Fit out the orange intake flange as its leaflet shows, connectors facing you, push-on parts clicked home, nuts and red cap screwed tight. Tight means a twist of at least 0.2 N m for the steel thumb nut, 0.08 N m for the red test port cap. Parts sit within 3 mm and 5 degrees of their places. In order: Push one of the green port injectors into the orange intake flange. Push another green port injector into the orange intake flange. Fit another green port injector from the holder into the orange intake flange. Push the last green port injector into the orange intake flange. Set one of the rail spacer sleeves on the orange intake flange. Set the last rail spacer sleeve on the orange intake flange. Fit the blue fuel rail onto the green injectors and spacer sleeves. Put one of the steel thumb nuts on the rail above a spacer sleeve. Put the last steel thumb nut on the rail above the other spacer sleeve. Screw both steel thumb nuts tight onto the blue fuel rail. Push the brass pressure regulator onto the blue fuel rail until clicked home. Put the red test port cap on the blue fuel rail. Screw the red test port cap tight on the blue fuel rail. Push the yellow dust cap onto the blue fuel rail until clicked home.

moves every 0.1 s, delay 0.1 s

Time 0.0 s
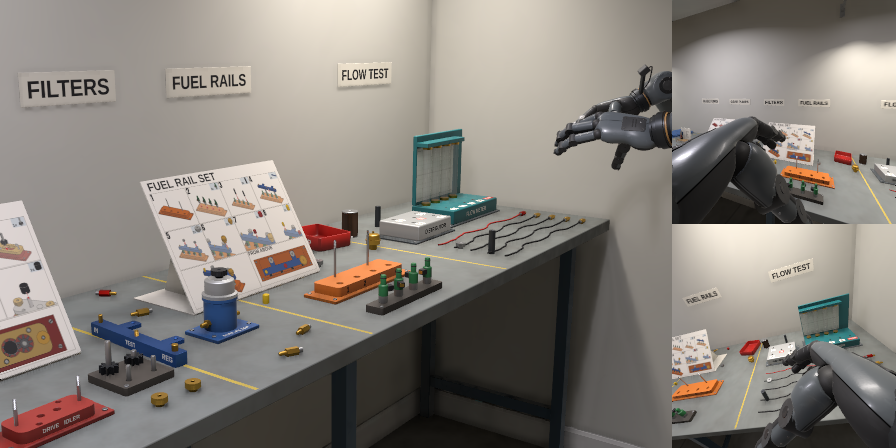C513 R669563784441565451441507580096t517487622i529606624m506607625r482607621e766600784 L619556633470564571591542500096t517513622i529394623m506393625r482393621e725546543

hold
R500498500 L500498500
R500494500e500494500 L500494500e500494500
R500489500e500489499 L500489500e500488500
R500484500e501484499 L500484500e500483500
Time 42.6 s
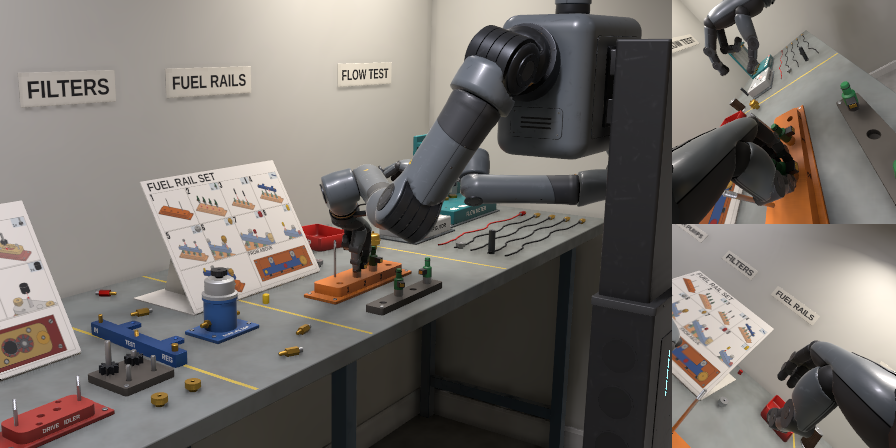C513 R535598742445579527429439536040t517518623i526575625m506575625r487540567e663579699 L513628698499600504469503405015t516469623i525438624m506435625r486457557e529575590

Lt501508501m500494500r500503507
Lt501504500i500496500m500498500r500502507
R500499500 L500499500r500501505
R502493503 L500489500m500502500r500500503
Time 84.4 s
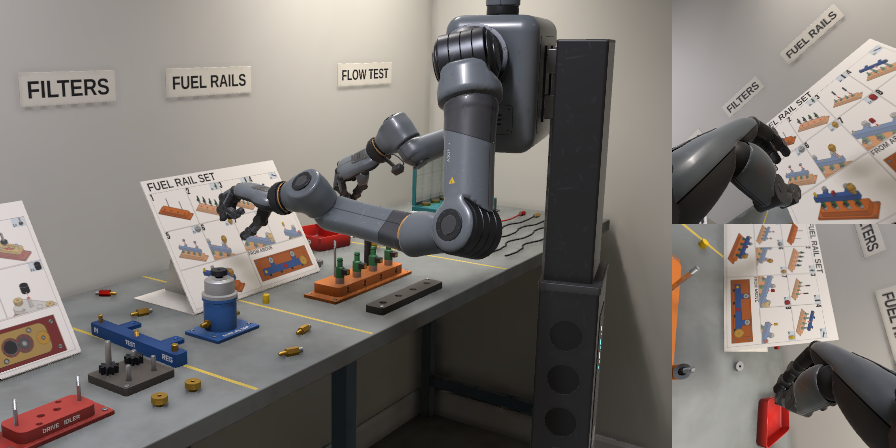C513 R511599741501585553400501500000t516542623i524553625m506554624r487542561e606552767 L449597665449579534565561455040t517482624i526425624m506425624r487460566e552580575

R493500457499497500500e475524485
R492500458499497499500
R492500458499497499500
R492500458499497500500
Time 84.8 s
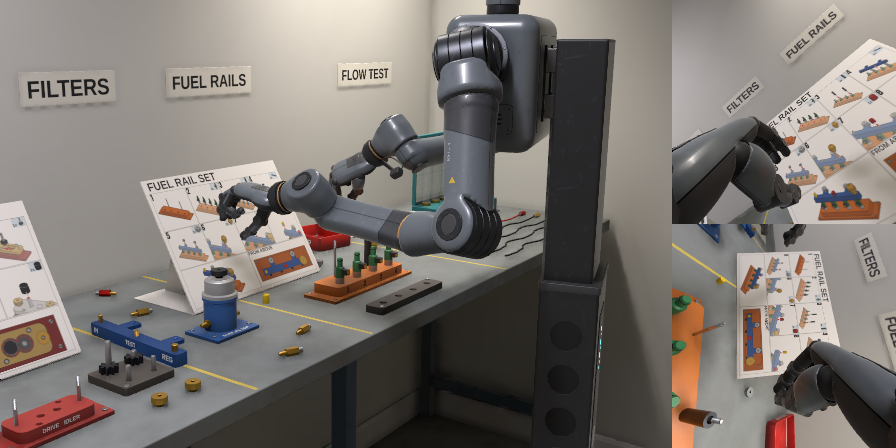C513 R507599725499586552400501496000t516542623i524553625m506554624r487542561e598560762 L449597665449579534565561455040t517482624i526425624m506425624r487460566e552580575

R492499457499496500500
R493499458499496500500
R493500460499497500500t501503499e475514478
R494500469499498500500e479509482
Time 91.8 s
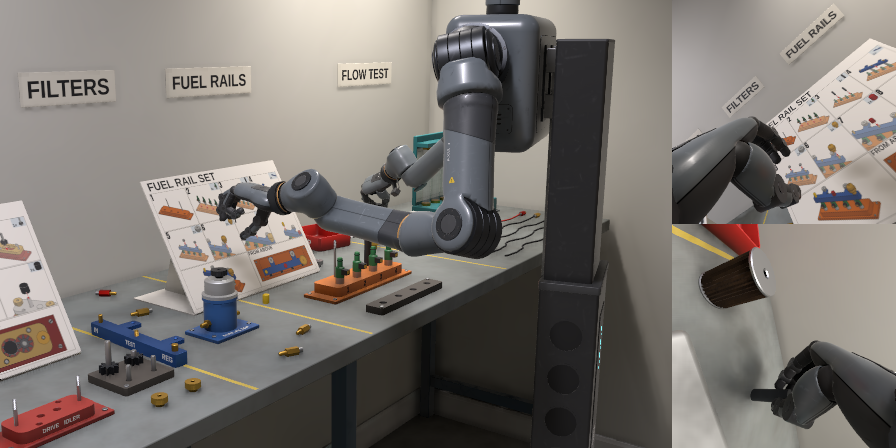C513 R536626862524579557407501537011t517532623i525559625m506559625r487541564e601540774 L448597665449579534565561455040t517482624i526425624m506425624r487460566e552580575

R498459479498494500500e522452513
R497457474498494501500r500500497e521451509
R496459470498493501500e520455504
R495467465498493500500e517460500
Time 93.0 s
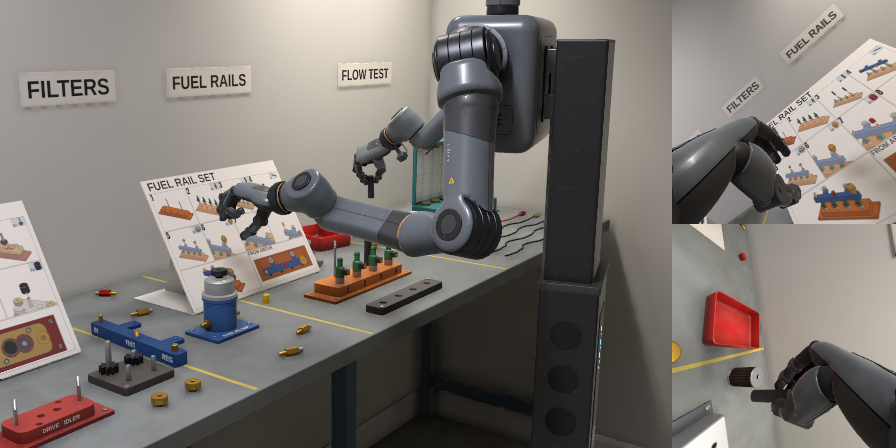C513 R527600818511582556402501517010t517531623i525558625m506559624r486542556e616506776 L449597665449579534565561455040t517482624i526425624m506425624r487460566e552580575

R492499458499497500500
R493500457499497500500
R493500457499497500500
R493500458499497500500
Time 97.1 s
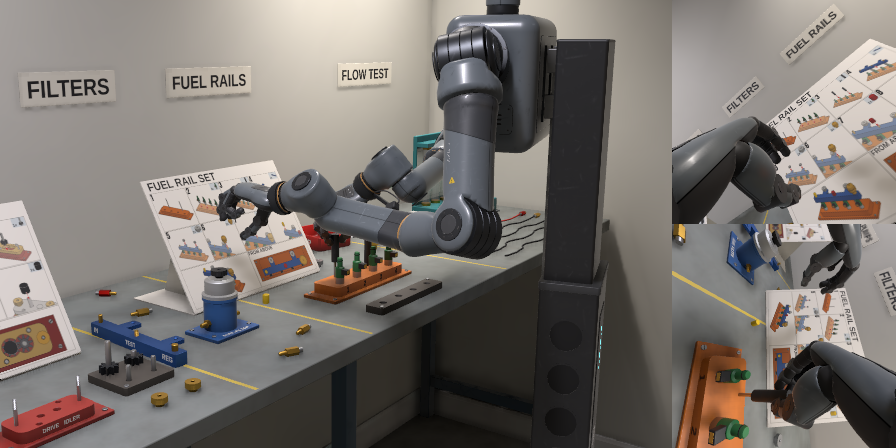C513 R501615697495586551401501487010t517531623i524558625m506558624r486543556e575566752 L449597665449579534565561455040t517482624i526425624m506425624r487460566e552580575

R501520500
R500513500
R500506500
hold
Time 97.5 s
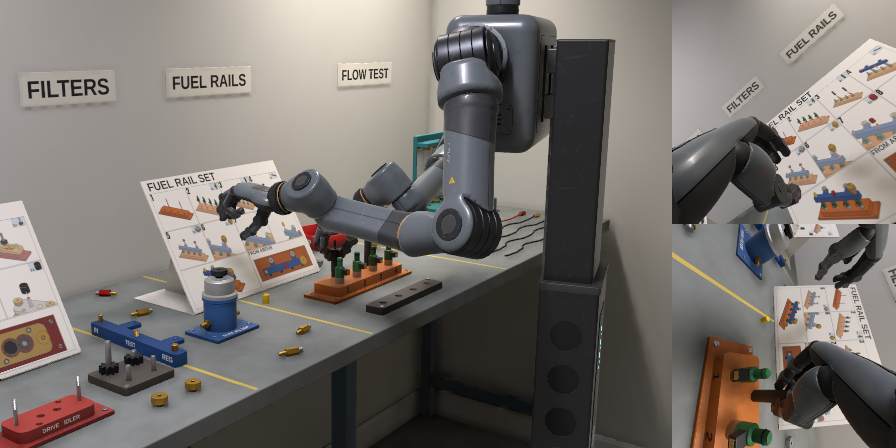C513 R501622697495586551401501488010t517531623i524558625m506558624r486543556e576568751 L449597665449579534565561455040t517482624i526425624m506425624r487460566e552580575

hold
Rt501505499i500497499m500498499
R500498500t501500500i500500501m500499500
Rt500499500i500501500m500501500
Rt500499500i500501500m500502500
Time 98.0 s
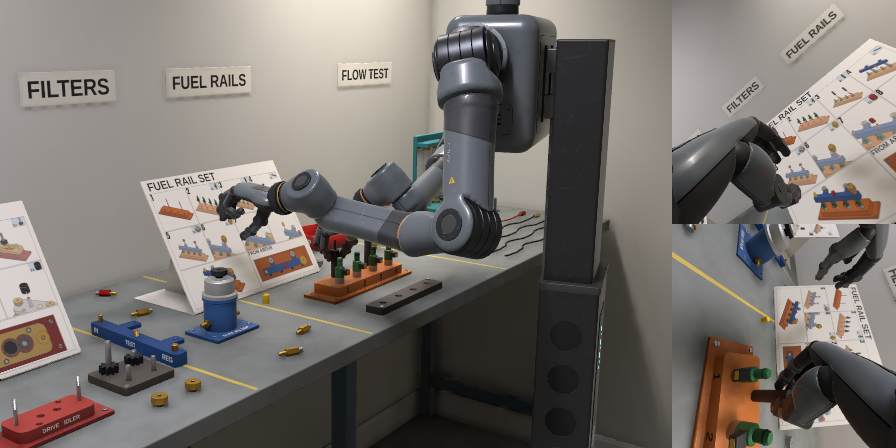C513 R501622697494586551401501487012t517530624i525559626m506559625r486543556e576568751 L449597665449579534565561455040t517482624i526425624m506425624r487460566e552580575

Rt499498500i500502499m500503500
Rt500497500i500503500m500503500
Rt500492500i501511500m500509500r500499504
Rt500494500i501510500r500498506
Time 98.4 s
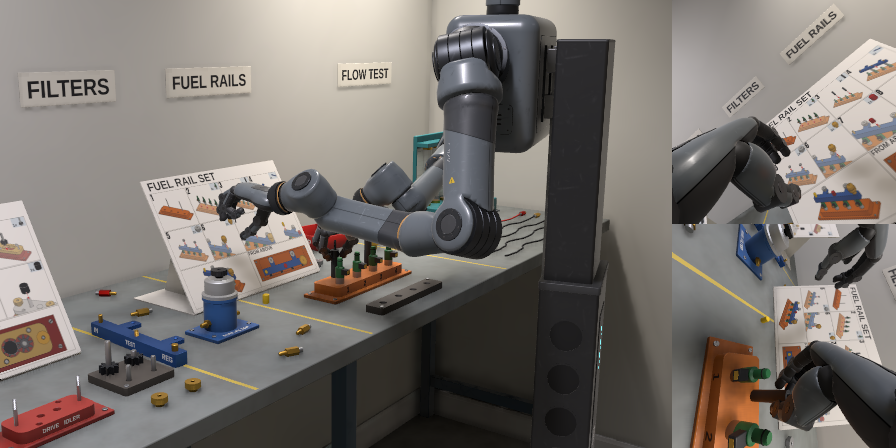C513 R501622697494586551401501487018t517527624i525561625m506562625r486543556e576568751 L449597665449579534565561455040t517482624i526425624m506425624r487460566e552580575

Rt500498500m500507500r500497507
Rr500499506
R500498500t500501500m500501500r500500504 L500500499t500503500i500497500m500497500
R500490502 L497501495499496499500
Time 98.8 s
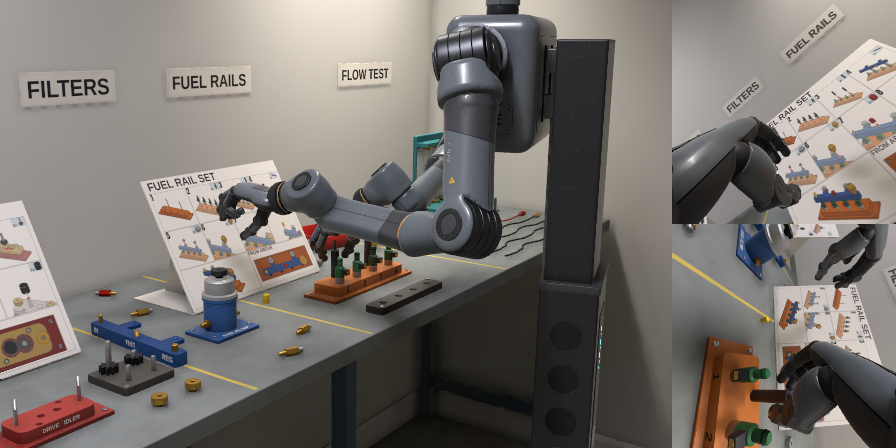C513 R501622697494586551401501487030t517523624i526570625m506570625r487540565e576568751 L449597665449579534565561455040t517482624i526425624m506425624r487460566e552580575

R498481506498500502500r500500502 L493501490498492497500
R493478516494500506500r500500501 L489502486498488495500
R488481526490500509500e517480527 L486502483497486494500
R486483531488500511500e521476529 L484503480497484493500
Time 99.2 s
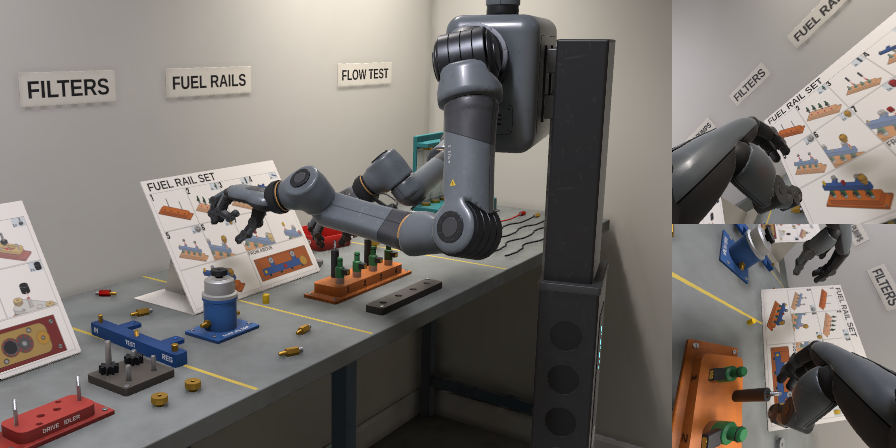C513 R499614701489589545401494488030t517523624i526571625m506570625r487540567e578565755 L445598659450582525574557463046t517484624i526422624m506422625r487460566e552581578

R485485531487501512500 L483503479497483493500
R486486531488501512500 L483503478497483492500
R486487530489502513500 L484502478498483492500
R486487530489503513500 L484503478499483493500
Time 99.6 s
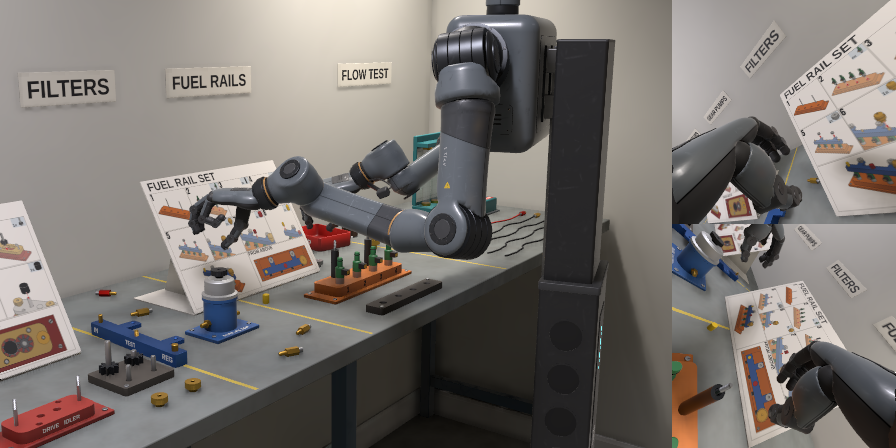C513 R492608715473592529404474492030t517523624i526571625m506570625r487540567e589555766 L437599650455589510587546481046t517484624i526422624m506422625r487460566e550583584

R486488530489503513500 L483503479499483493500
R486488529490503514500 L483503478500483492500e483501516
R487489528490504514500 L483503478500483492500e480500512
R488489527491504513500e515500499 L483503478500484492500e477498509
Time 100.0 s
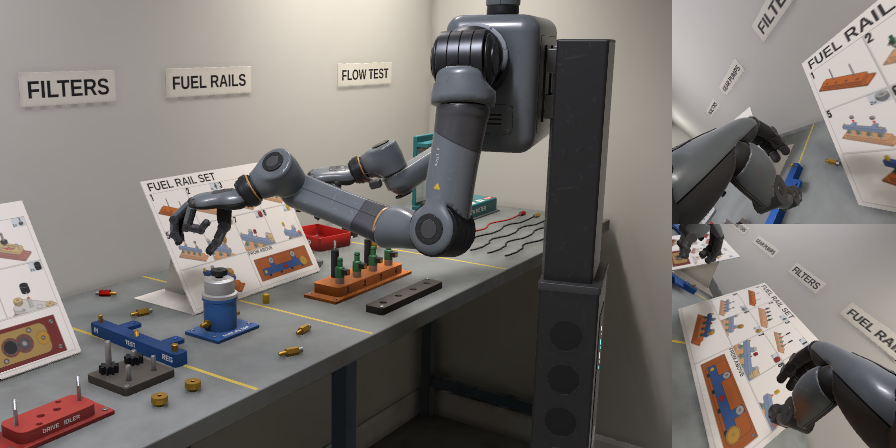C513 R485603727456588517411454503030t517523624i526571625m506570625r487540567e598550769 L430601640465594499593535504046t517484624i526422624m506422624r487460566e544584592

R488490524492505513500e512503497 L483503477501483492500e475496505
R490492519494504510500 L483503477502483493500e475495506
R493495513496503507500 L482503477502483493500
R497498507 L482503478502484493500
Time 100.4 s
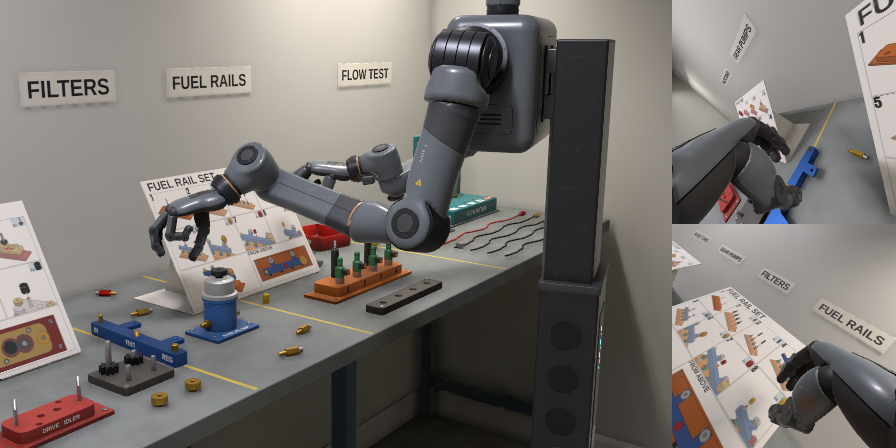C513 R480598737442581511420441513030t517523624i526571625m506570625r487540567e604551768 L423603630477597493593524529046t517484624i526422624m506422625r487460566e534583596

L483503478503484493500
R500499500500500501500 L484504477503483493500
L483504476504483494500
L483503476504483494500
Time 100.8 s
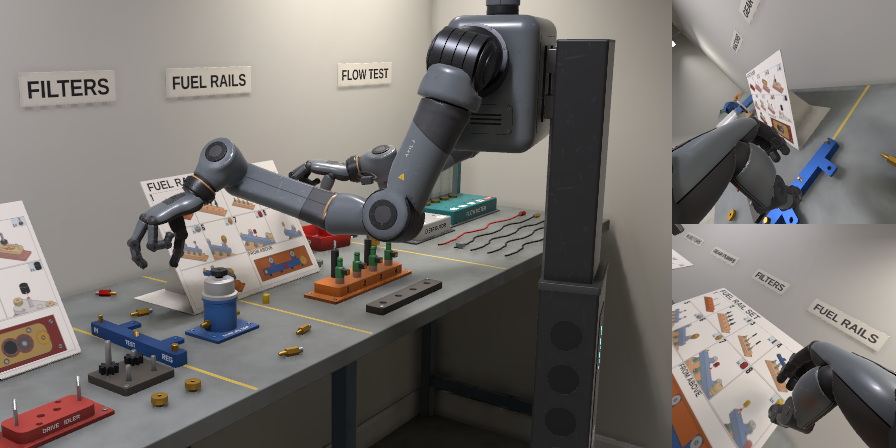C513 R480598738440579511422439515030t517523624i526571625m506570625r487540567e605552768 L415604620490599493584512553046t517484624i526422624m506422624r487460566e524580602

L483505477504484494500
L485514479504486495500
L488525482504488496500
L493535489502492498500
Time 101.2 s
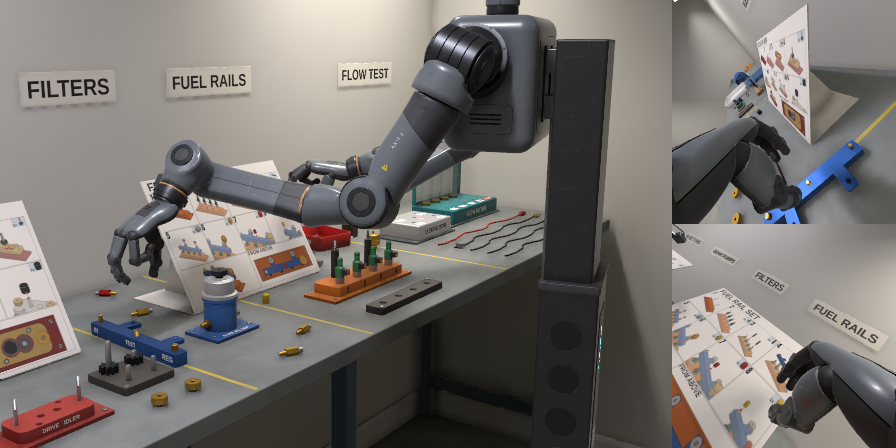C513 R480598738440579511422439515030t517523624i526571625m506570625r487540567e605552768 L408609610499600498570502571046t517484624i526422624m506422624r487460566e514575606

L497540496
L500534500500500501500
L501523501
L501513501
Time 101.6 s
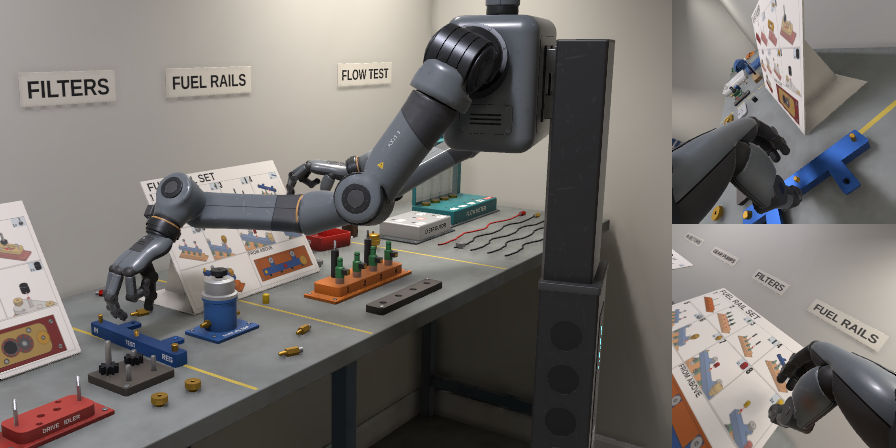C513 R480598738440579511422439515030t517523624i526571625m506570625r487540567e605552768 L407624609500600500567500574046t517484624i526422624m506422624r487460566e512573607

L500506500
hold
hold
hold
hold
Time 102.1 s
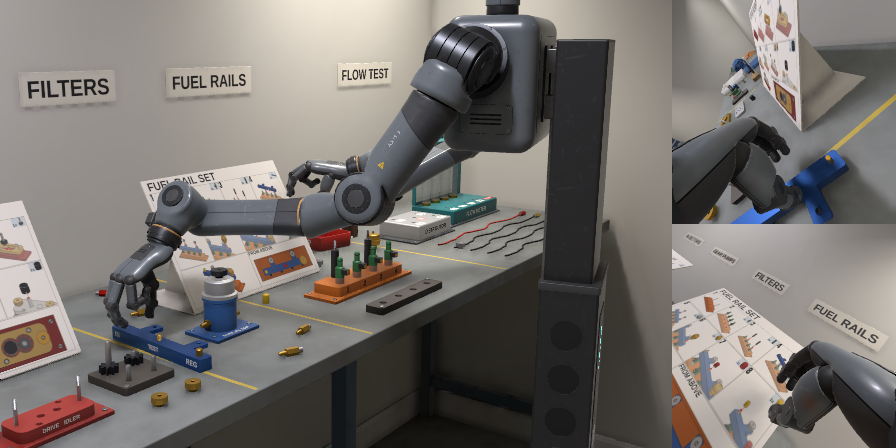C513 R480598738440579511422439515030t517523624i526571625m506570625r487540567e605552768 L407627609500600500567500574046t517484624i526422624m506422624r487460566e512573607

L506494497499500501500
L513490494497500502500
L522493488
L527498484500500500500e527513484
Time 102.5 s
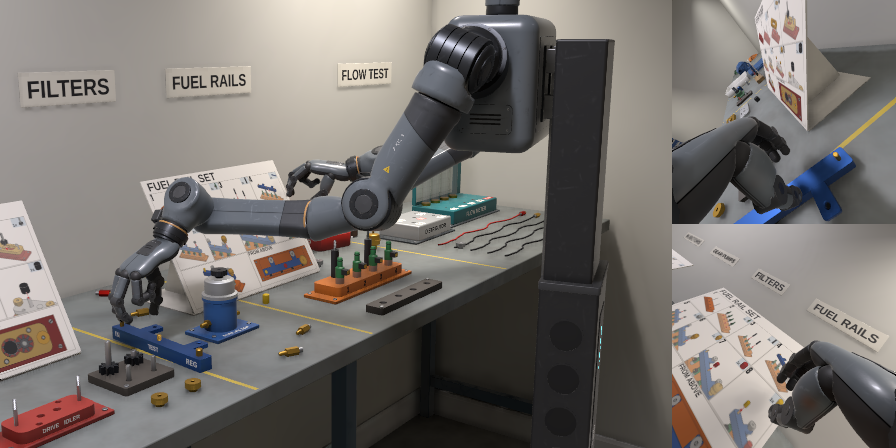C513 R480598738440579511422439515030t517523624i526571625m506570625r487540567e605552768 L410624607498600497567503574046t517484624i526422624m506422624r487460566e515575606

L522503486502500499500
L513507492502501498500
L506507497
L502503499501500499500
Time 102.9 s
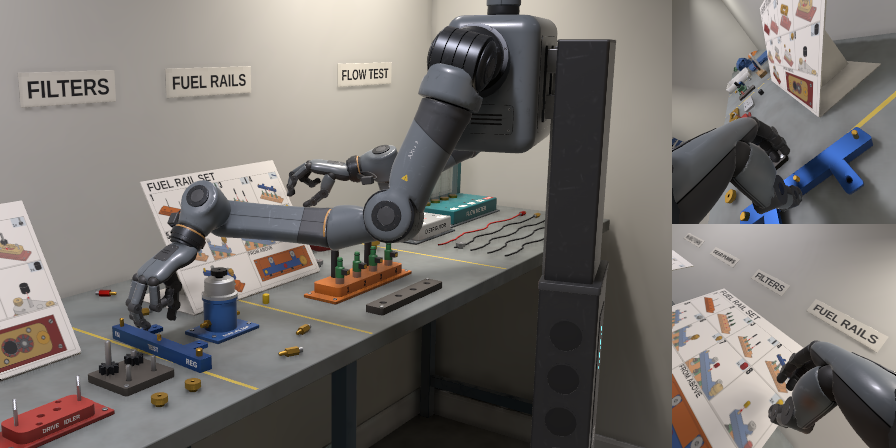C513 R480598738440579511422439515030t517523624i526571625m506570625r487540567e605552768 L419626602500600499568501574046t517484624i526422624m506422624r487460566e524580600

hold
L500500500
hold
hold
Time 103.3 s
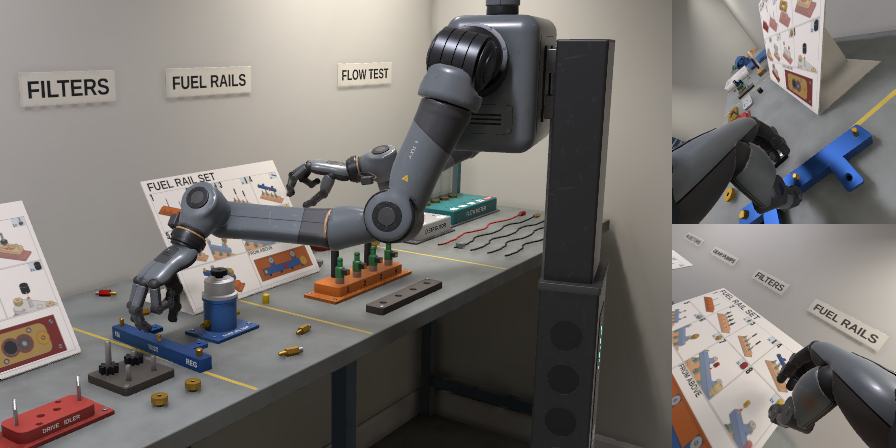C513 R480598738440579511422439515030t517523624i526571625m506570625r487540567e605552768 L419626602500600500567500574046t517484624i526422624m506422624r487460566e524580600

L500508500
L500515501
L501518501
L500517500t500496500i500502500m500503500
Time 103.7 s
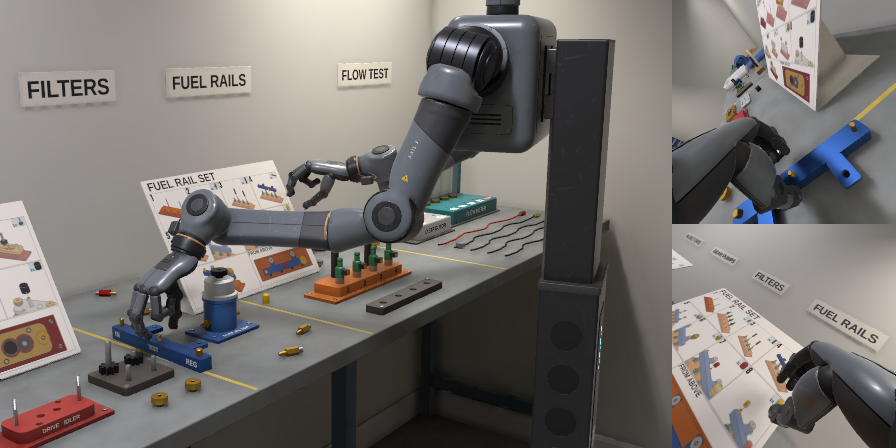C513 R480598738440579511422439515030t517523624i526571625m506570625r487540567e605552768 L419631602500600500568500574046t517484624i526422624m506422624r487460566e524580601

L500516499t500494500i500504500m500505500
L500513500t500494500i500504500m500505500
L500507500t500495500i500504500m500505500
Lt500495500i500504500m500505500
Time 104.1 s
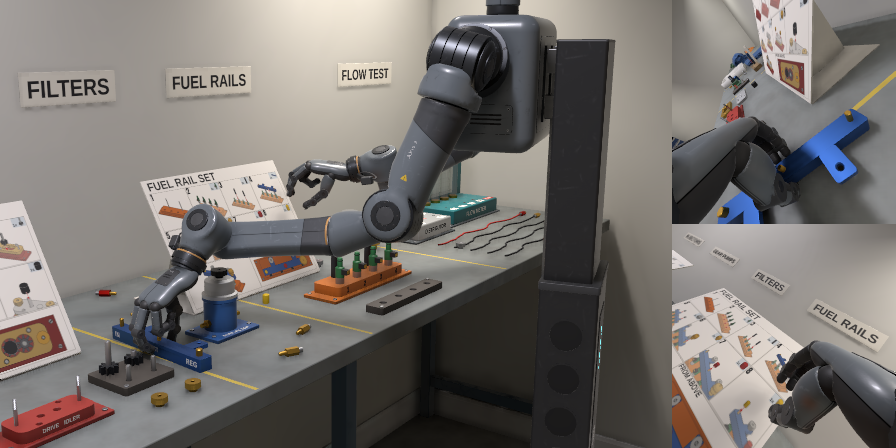C513 R480598738440579511422439515030t517523624i526571625m506570625r487540567e605552768 L419637602500600500568500574036t517479624i526426624m506427624r487460566e524580601

Lt500496500i500504500m500505500
L501500500t500495500i500504500m500505500
Lt500495500i500504500m500505500
Lt500495500i500504500m500500499
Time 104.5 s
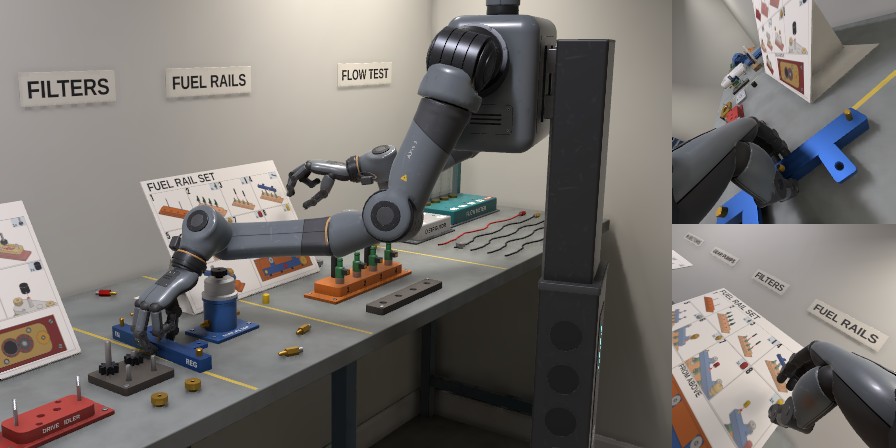C513 R480598738440579511422439515030t517523624i526571625m506570625r487540567e605552768 L419637602500600500568500574027t517474624i526431624m506432625r487460566e524580601

Lt500501499i500504500m500499499
Lt501490497i500503499m500505498r500500499
R500499500 L500498500t502481494i499508498m500511497r500500497
R500490500 L500489500t503472491i499511497m500514496
R500480500 L500476500t503474491r500500497
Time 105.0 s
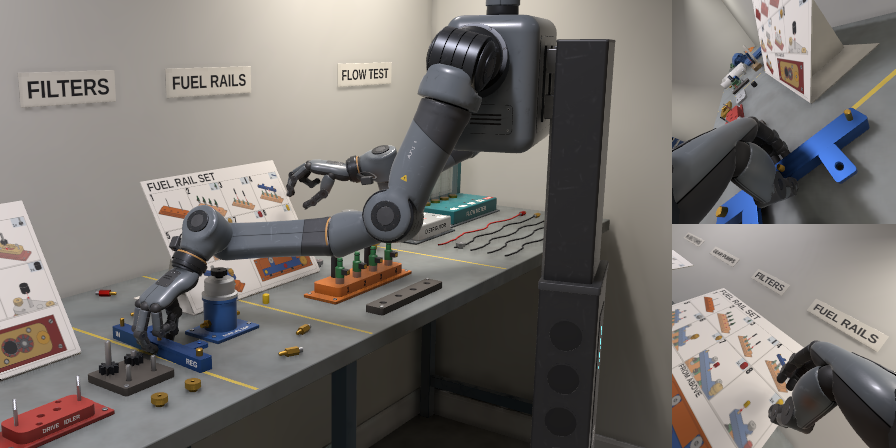C513 R480598738440579511422439515030t517523624i526571625m506570625r487540567e605552768 L419637602500600500568500574024t517472623i525432624m506433624r487460565e524580601

R501476499 L499462500i499512496m500513495r500500497
R501479500 L500452500r500500497
R501487500 L501447501r500500497
L501448503499501500500
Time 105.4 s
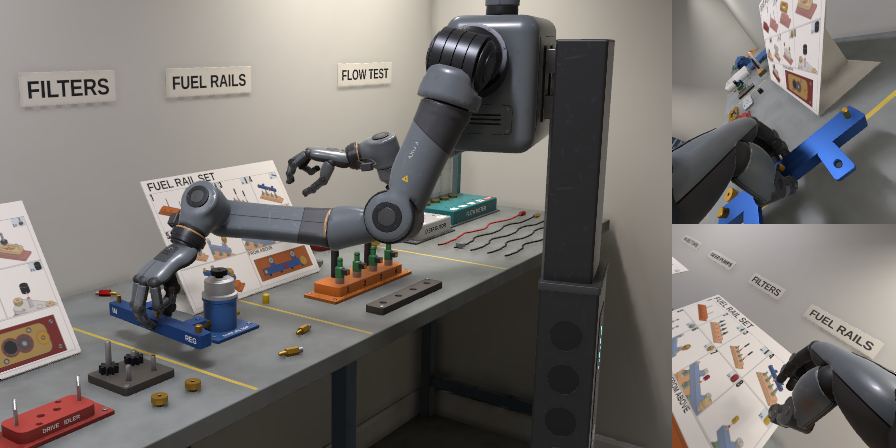C513 R480589738440579511422439515030t517523624i526571625m506570625r487540567e605548770 L419623602500600500567500574022t517471623i525432624m506433625r487460561e524580601

L503459508499507500500i499512497r500499497
L506471515500513500500e504501494
L509484519500516500500
L510492520500518500500r500499499
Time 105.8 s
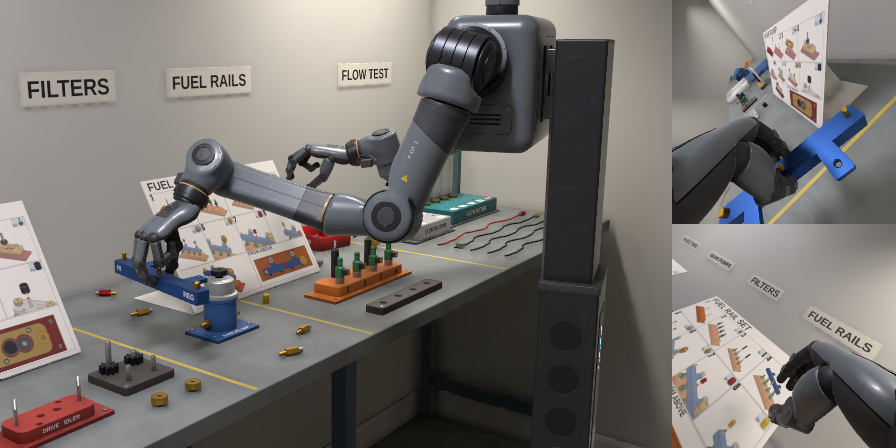C513 R480588738440579511422439515030t517523624i526571625m506570625r487540567e605547770 L420606605500600500575500567022t517471623i525432624m506433625r487459558e524580600

L510497520500518499500
L509496520500518500500
L508496520500517500500
L509496521500517500500
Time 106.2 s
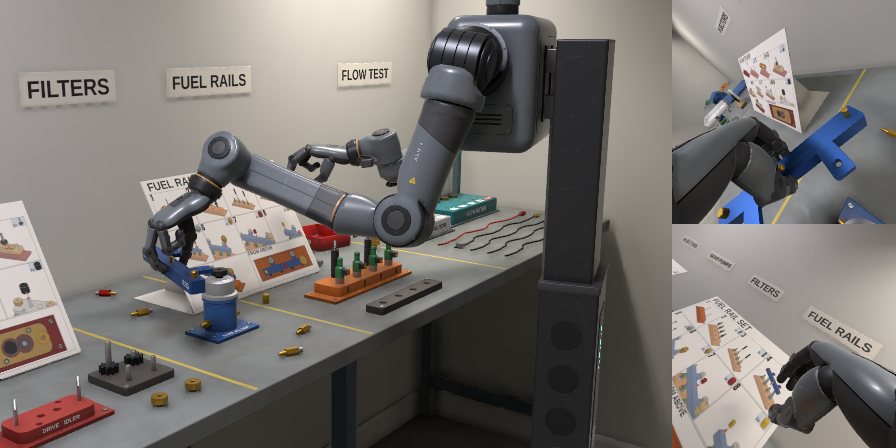C513 R480588738440579511422439515030t517523624i526571625m506570625r487540567e605547770 L425603614500600499590500544022t517471623i525432624m506433625r487458557e529581598

L509496520501518500500t502476491m500514494r500499499
L509496520501518500500
L509496520500517500500
L509495520500517500500
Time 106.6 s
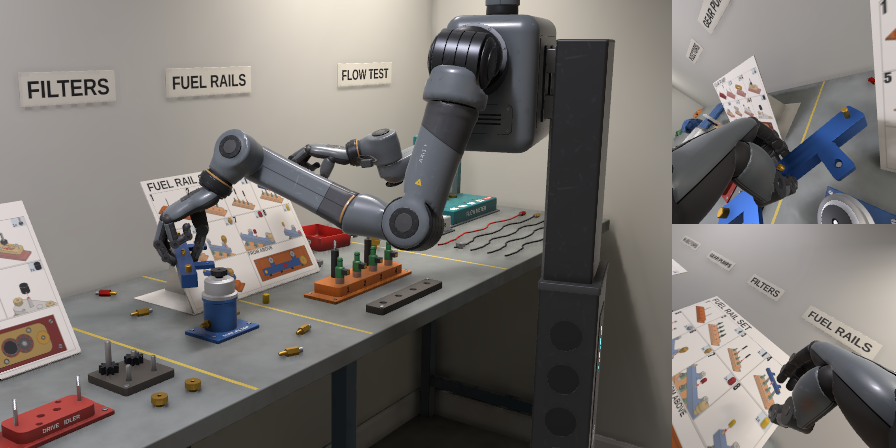C513 R480588738440579511422439515030t517523624i526571625m506570625r487540567e605547770 L429602623500600500598500518022t517471623i525432624m506433625r486457556e532582595

L509496520500518500500
L509496520500518500500
L509496520500518500500
L509495520501517500500
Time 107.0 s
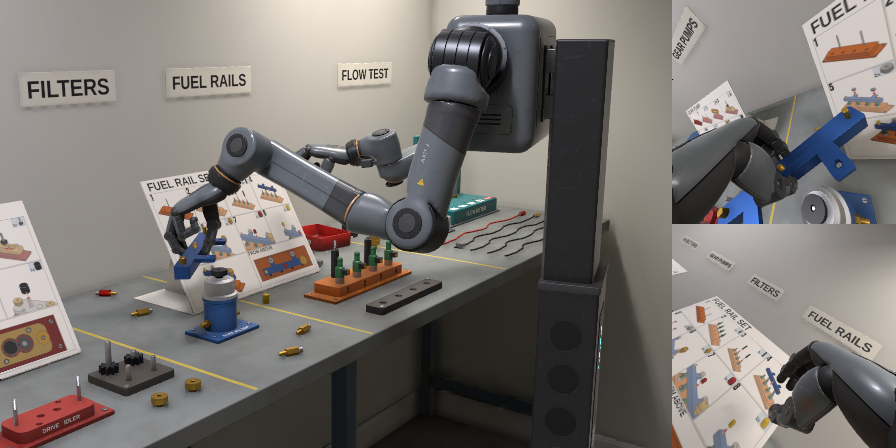C513 R480588738440579511422439515030t517523624i526571625m506570625r487540567e605547770 L433601632500600499600500491022t517471623i525432624m506433625r486457556e534582593

L509495520501517500500
L509496520500518500500
L509496520500518500500
L509496520500517500500
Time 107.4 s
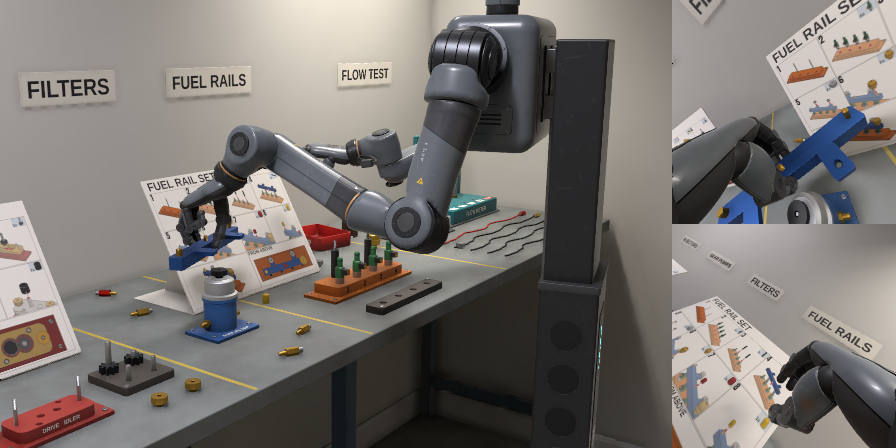C513 R480588738440579511422439515030t517523624i526571625m506570625r487540567e605547770 L437600640500600499594500465022t517471623i525432624m506433625r486457556e533582590

L509496520500517500500
L509495521500518500500
L509495521501518500500
L510496520501517500500
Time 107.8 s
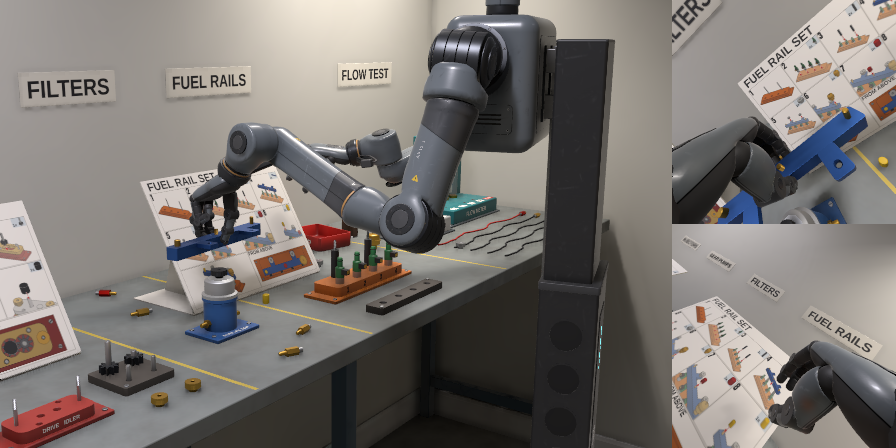C513 R480588738440579511422439515030t517523624i526571625m506570625r487540567e605547770 L441599649499600499581500441022t517471623i525432624m506433625r486457556e530580589

L509496520500517500500
L509495520500518500500
L509496519500517499500
L508496518500515500500
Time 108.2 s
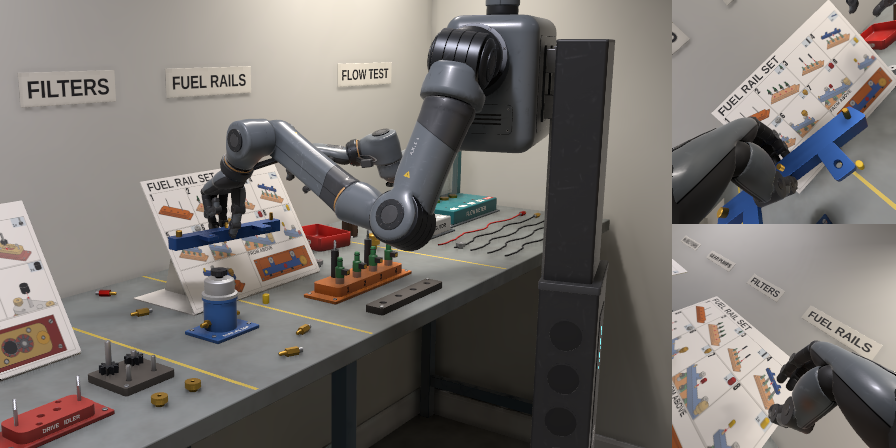C513 R480588738440579511422439515030t517523624i526571625m506570625r487540567e605547770 L445598658499600499562500422022t517471623i525432624m506433625r486457556e526579588

L506497514500512500500
L505497509500509500500
L503498504
L501498501
